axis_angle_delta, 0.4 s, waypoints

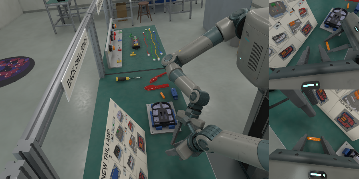R 501 217 893, 41 37 -83, 66 -75 0, 62. L 549 290 973, 36 -47 -81, -79 -61 0, 40. Base. Camera 671 804 1705, 2 -80 -60, -99 5 -10

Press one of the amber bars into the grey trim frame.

right position: 3.6 -13.0 5.7; rotation: -0.02 0.01 -1.00 27.2; gripper: 5.7
left position: 0.0 -0.1 0.0; rotation: 0.95 -0.28 0.14 0.1
base: 0.0 0.0 0.0
